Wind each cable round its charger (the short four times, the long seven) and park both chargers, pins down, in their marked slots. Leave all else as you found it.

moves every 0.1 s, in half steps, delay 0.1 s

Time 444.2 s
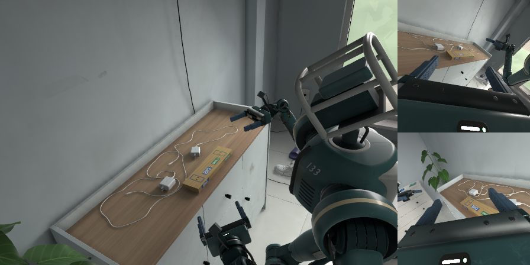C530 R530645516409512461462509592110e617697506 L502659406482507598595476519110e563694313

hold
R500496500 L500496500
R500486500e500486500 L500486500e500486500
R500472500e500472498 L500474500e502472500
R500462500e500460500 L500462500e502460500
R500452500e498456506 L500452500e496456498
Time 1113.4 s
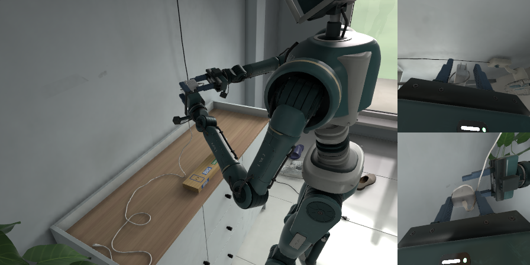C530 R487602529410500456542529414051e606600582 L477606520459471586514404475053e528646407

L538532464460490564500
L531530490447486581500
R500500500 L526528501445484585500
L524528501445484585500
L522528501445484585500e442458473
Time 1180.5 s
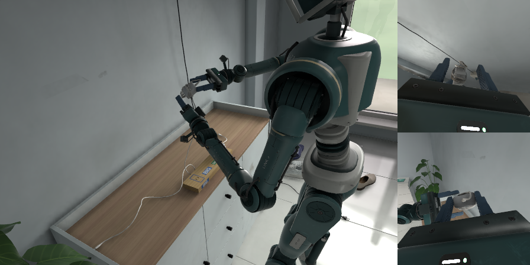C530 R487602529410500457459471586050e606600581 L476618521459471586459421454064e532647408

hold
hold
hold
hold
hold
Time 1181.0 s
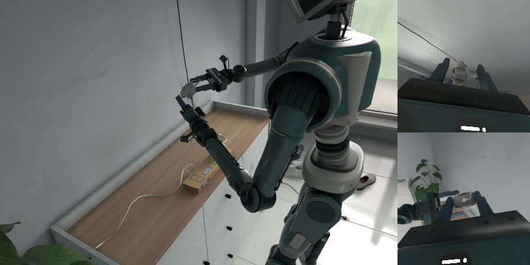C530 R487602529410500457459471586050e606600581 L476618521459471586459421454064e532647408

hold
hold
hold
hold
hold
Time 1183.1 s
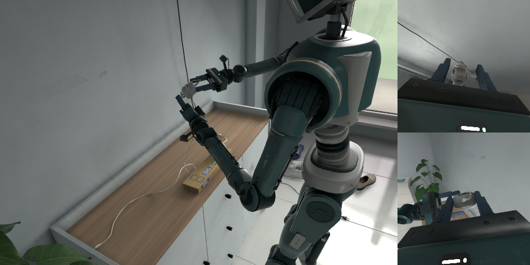C530 R487602529410500457459471586050e606600581 L475618523459471586459421454060e532647409

L500486528
L507484524
L513484515
L517484509500498502500
L514490505
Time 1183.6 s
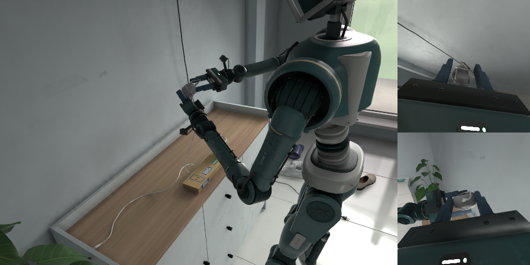C530 R487602529410500457459471586050e606600581 L476613529459471586460420454050e532647417

L512494503500500500500
hold
L502498500
L500500500500500500460
L500500500500500500460
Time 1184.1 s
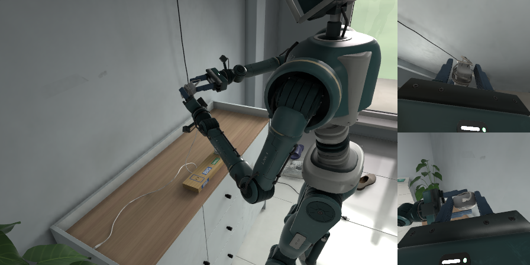C530 R487602529410500457459471586050e606600581 L478612530459471586461420454050e534647417

L500500500500500500460
L500500500500500500463
hold
hold
hold
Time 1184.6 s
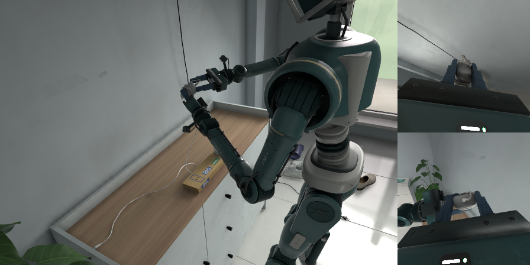C530 R487602529410500457459471586050e606600581 L478612530458471586461420454031e534647417

hold
R500498500500500500514
hold
hold
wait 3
L498496498498498504500
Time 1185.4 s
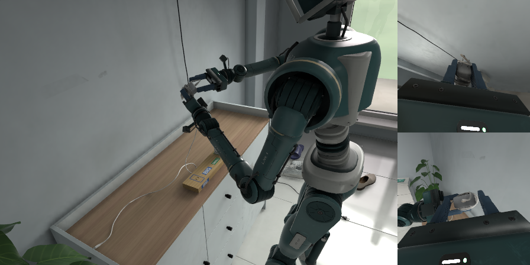C530 R487602529410500457459471586064e606600581 L478612530459471586461420454031e534647417

L494494496495496510500
L492492492493494516500
L489490491491494521500
L485486489489492523500
L485486489487490527500
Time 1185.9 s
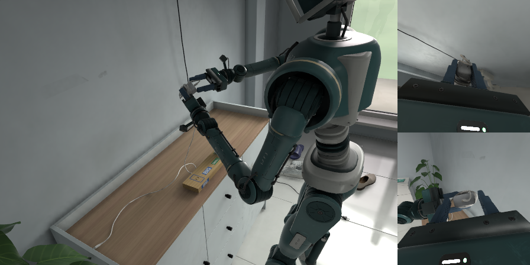C530 R487602529410500457459471586064e606600581 L476611528459471586474413458030e530646415

L485486489486490529500
L487484489486490529500
L487484489487490527500
L489486491489492525500
L492490492491492521500
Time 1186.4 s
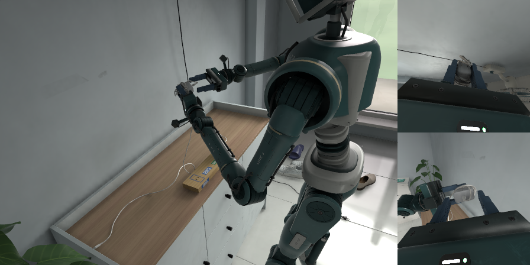C530 R487602529410500457459471586064e606600581 L472607525459471586501405469030e525644412

L496492494493494516500
L498494496495496510500
hold
hold
hold
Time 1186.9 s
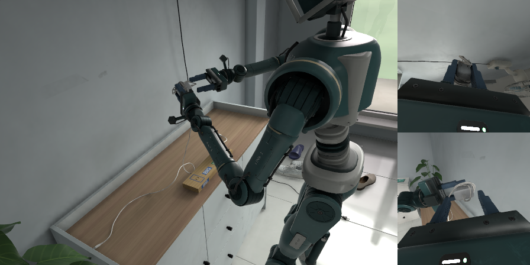C530 R487602529410500457459471586064e606600581 L471605524459471586513404474030e524644411

R500500500500500500493 L502498502
L506500504
L510500505
L510500505
L510500503
L510500503
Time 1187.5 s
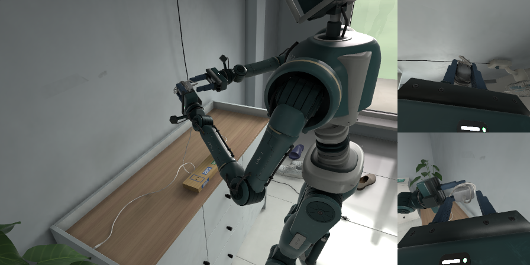C530 R487602529410500457459471586057e606600581 L473605525459471586513404474030e526645412

L510500505
L510500505
L510500505
L510500505
L510500505
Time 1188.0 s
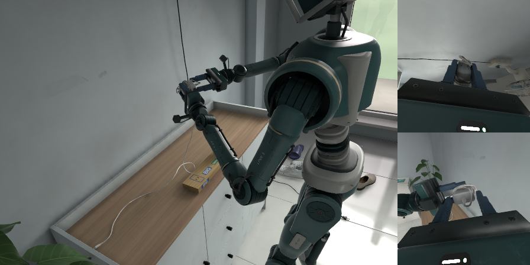C530 R487602529410500457459471586057e606600581 L476605526459471586513404474030e528645414

L510500503
L506498502
L502498502
hold
R500500500500500500460 L500500500
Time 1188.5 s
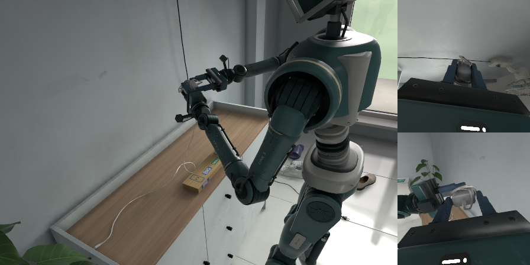C530 R487602529410500457459471586057e606600581 L478605527459471586513404474030e529646415

R500500500500500500460
R500500500500500500460
R500500500500500500490
R500500500500500500490
R500500500500500500490
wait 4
L500500500500500500516
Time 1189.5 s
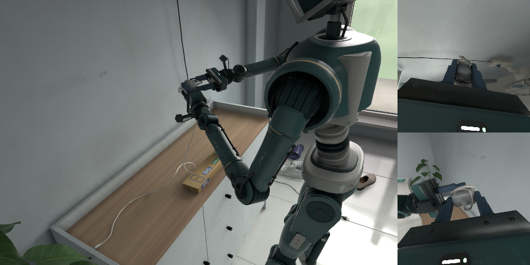C530 R486602529410500457459471586050e606600581 L478605527459471586513404474030e529646415

hold
hold
hold
L503504490500500500513
L508510467
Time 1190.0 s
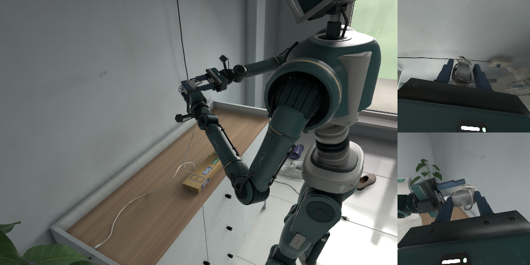C530 R487602529410500457459471586050e606600581 L478605527459471586513404474051e529646415

L515518443496500504500
L524526425489498517500
L528530428478494535500
L526530460461488560500
L521528487448484579500
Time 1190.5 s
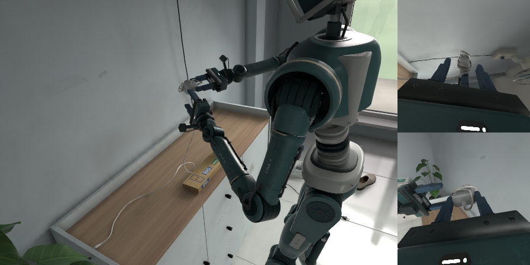C530 R487602529410500457458471586050e606600581 L484613510462476589538408491059e532644394

L518526497445484587500e458472460
L518524499445484587500e454470467
L518524499445484585500e448464471
L516524497447484581500e446460475
L512522495452486573500e451462483
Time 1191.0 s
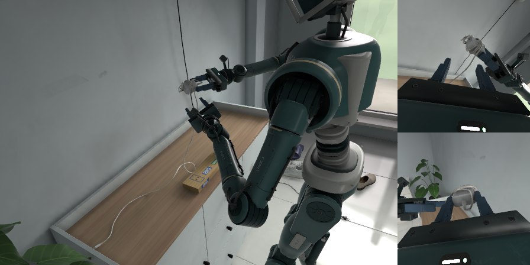C530 R487602529410500457459471586050e606600582 L488619509462491592587464533059e522638386

L510518495461490558500e461470492
L508514498470492544500
L504508500482496527500
L502504500491498513500
hold
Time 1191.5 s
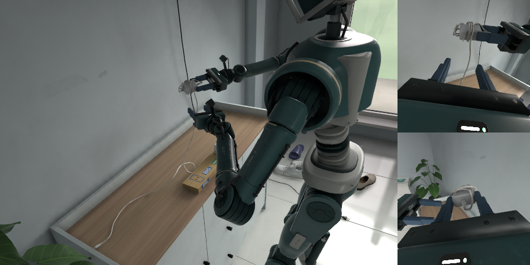C530 R487602529410500457459471586050e606600582 L490622508457500590589514543059e513631384

hold
hold
R500500498525498515500
R500500498554496529500
R500500500576498540500
R500498500591500547500
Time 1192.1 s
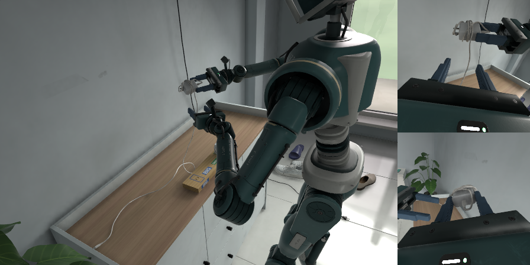C530 R487602529410500455461450578050e606603580 L490623508457501590589514543059e512630384

R502498498599500550500
R502498498597500549500
R500498500584502541500e502516492
R498500500572504534500
R500500500566506530500
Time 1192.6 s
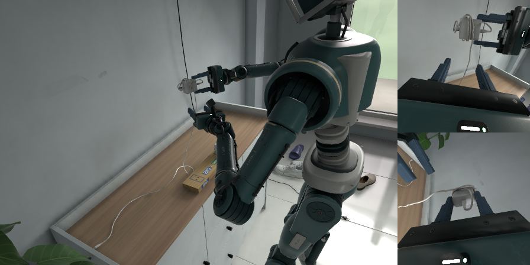C530 R487602529410500456496400507050e607608578 L490623508457501590589514543059e512630384

R500500500578506534500
R500500502592506539500
R500498502601502542500
R500500500603498544500
R500498500603494548500
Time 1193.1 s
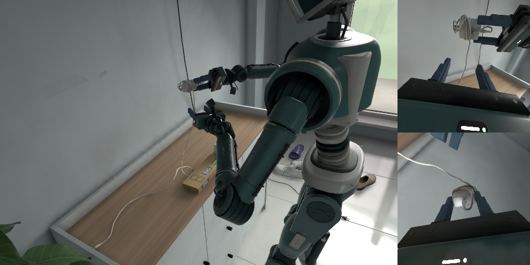C530 R487602529408502462525429435050e607611577 L490623508457501590589514543059e512630384

R500500498601490548500
R500500500601490550500
R502500500601492550500
R502500500599496550500
R500500500599498550500
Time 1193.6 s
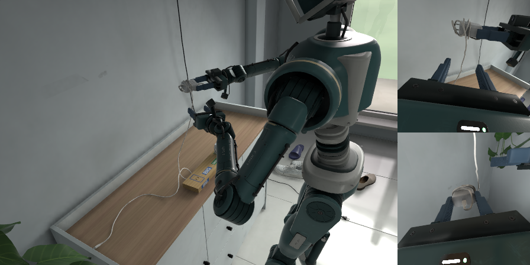C530 R487602529410500456542528414050e606600581 L490623508457501590589514543059e512630384

R500500500599500550500
R500498500601500552500
R500498500601500550500
R500500500599502550500
R500500500580502542500
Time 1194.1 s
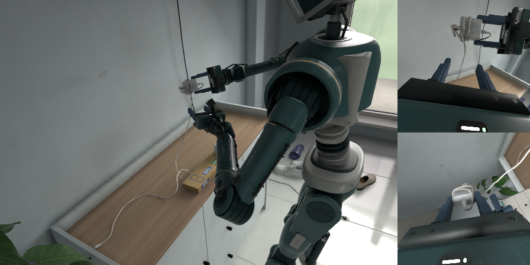C530 R487602529411500455510597480050e606600581 L490623508457501590589514543059e512630384

R500500500558502529500
R500498500533500516500
hold
hold
hold
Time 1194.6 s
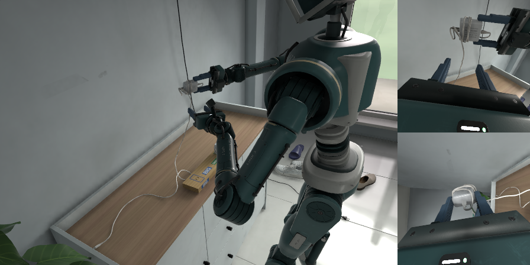C530 R487602529410500456487595527050e606601581 L490623508457501590589514543059e512630384

hold
R500500500525500513500
R500500500554498527500
R500498500576498540500
R500498500591498547500
R500500500599500552500
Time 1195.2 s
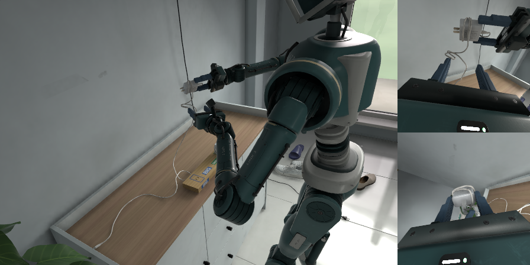C530 R487602529411500455468570564050e606601581 L490623508457501590589514543059e512630384

R500498500599500552500
R500500498599500550500
R500498498599500550500
R500498500601500552500
R500498500599500552500
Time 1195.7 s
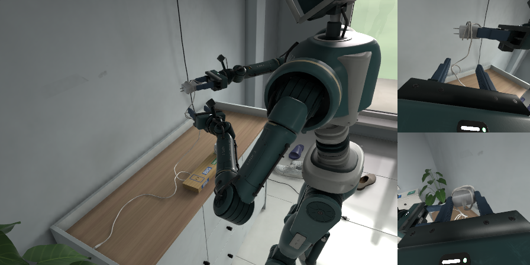C530 R487602529410500455456482588050e606603580 L490623508457501590589514543059e512630384

R500500500599500550500
R500500500601500550500
R500498500599502548500
R500498498601504548500e502514494
R500498498601506546500e503534482
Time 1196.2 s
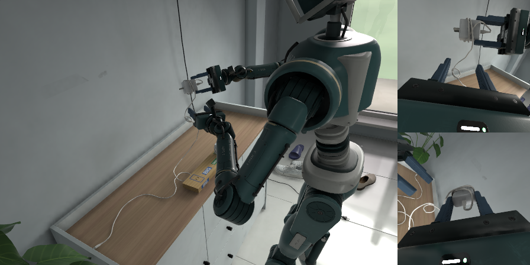C530 R487602529410500456486405528050e607608578 L490623508457501590589514543059e512630384

R500500502601508542500
R500498502603506544500
R498498502601500544500
R500500500603496546500
R500502500601494546500
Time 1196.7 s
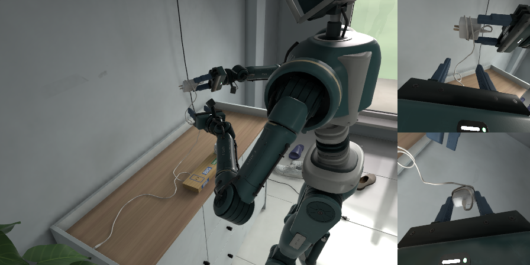C530 R486602529408502461525425438050e607610577 L490623508457501590589514543059e512630384

R502500500601492548500
R502500500599490548500
R500500498578494540500
R500500500556498527500
R500500500531500514500
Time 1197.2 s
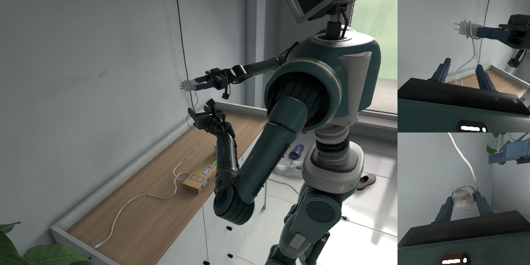C530 R487602529410500456543515411050e606600581 L490623508457501590589514543059e512630384

hold
hold
hold
hold
hold
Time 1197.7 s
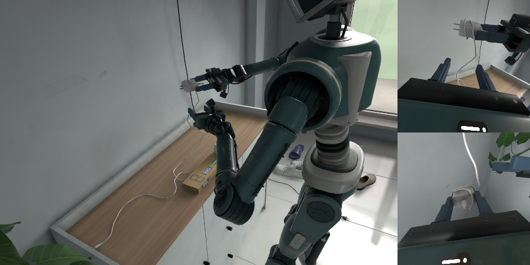C530 R487602529410500456542530414050e606600581 L490623508457501590589514543059e512630384

hold
hold
hold
hold
L501510520498500504491
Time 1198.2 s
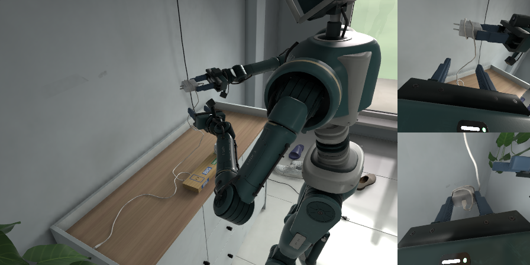C530 R487602529410500456542529414050e606600581 L490623508457501590589514543059e512630384

L502524542496500508500
L498534562495500512500
L492536573493500512500
L483528581495500510500
L473516582
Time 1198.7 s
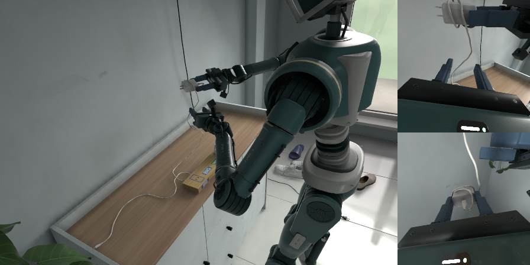C530 R487602529410500456542529414050e606600581 L489630523457501590588524542050e513635396

L470506576
L472502564
L477500547
L482500533500500500460
L491500515500500500460
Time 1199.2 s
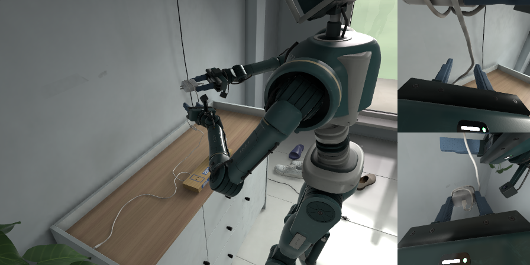C530 R487602529410500456542529414050e606600581 L481631541457500590587526542049e510635416

L496500500500500500460
L496500494
L496500492
L495498490
L495498490
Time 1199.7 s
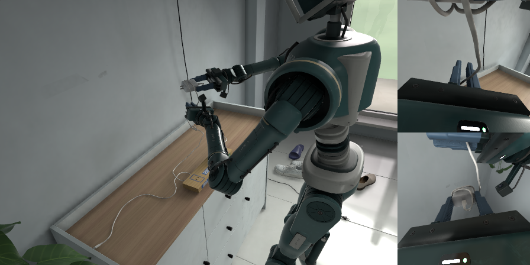C530 R487602529410500456542529414050e606600581 L480631540457500590587526542009e510635416

L495500488
R500500500496500500500 L495500488
R500500500477500491500
R500500500455498479500 L500500498
R500500500434498468500
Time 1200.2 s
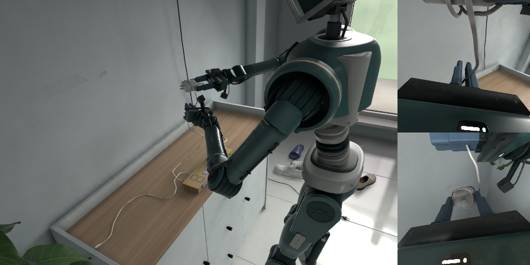C530 R487602529410500456544510411050e605600581 L479631538457500590587526542008e509635413

R500500500422500460500 L500500498
R500498500413500457500
R502498500413500457500 L502500498
R500498500413500457500 L502500498
R500500498413500457500
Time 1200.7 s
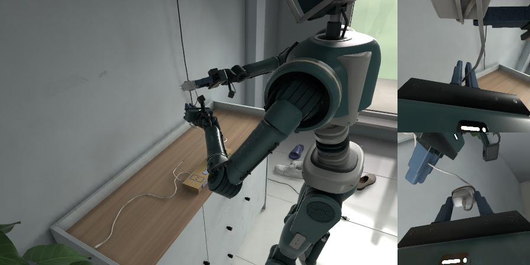C530 R487602529410500456534437431050e605599582 L479631537457500590587526542008e509635413

R500500500413500457500 L500500498
R500500500416500459500
R500498500432502466500 L502500498
R500498500455502477500
R502500500477500489500
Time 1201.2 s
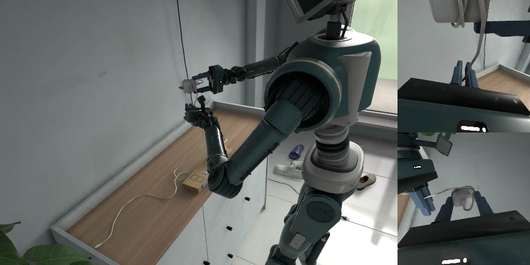C530 R487602529410500456503400494050e605599582 L479631537457500590587526542008e509635412

hold
R500500500500500500500
hold
hold
R500498500
L500504500
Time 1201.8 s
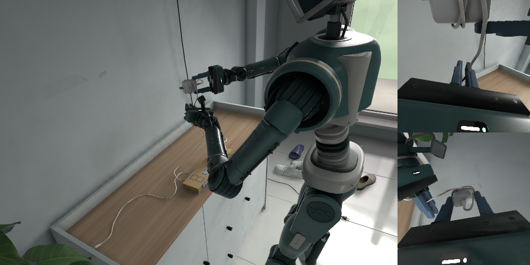C530 R487602529410500456500400500050e606599582 L479631537457500590587526542008e509635412

L500510498500500498500
L500512498
L500512498
L500512498502500498500
L498512498
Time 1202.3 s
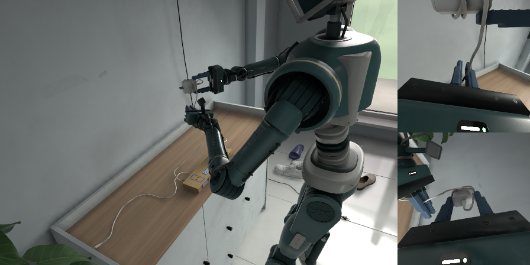C530 R487602529410500456500400500050e606599582 L480634537457500590587525542008e511636412

L500510498
L500510498500500498500
L500512498
L500512498
L500512498502500498500
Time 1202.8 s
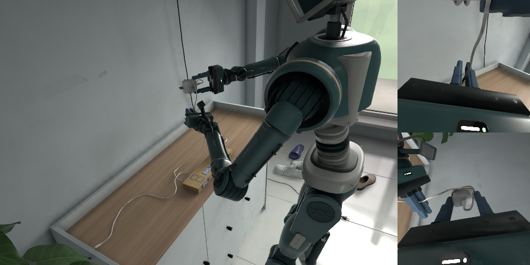C530 R487602529410500456500400500050e606599582 L479637536457501590588523542008e513638412

L498510496
L500510496
L500512498500500498500
L500512498
L500510498502500498500
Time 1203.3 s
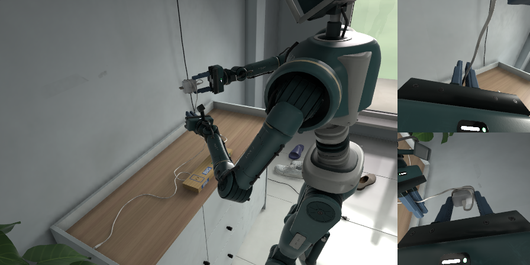C530 R487602529410500456500400500050e606599582 L479640535457501590588521542008e516640411

L500512498
L500512498
L500510498500498498500
L500512498
L500512498502500498500
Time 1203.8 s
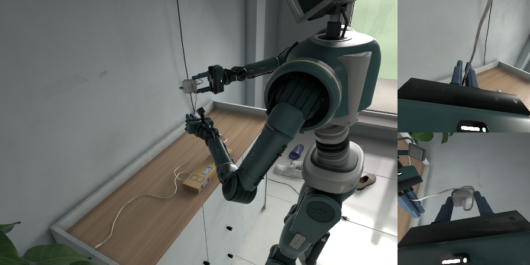C530 R487602529410500456500400500050e606599582 L479643535457501590588520542008e519642412

L500512498
L500512498
L500512498500500498500
L500510498
L500510498
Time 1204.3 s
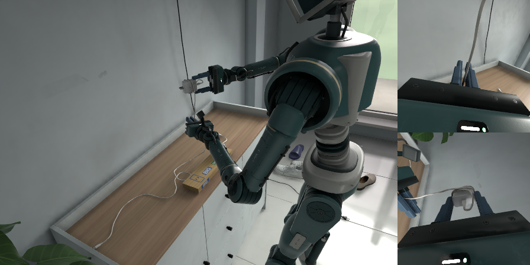C530 R487602529410500456500400500050e606599582 L479646534457501590589518542008e523644412

L500512498502500498500
L498512496
L500512496
L500512498500500498500
L500512498
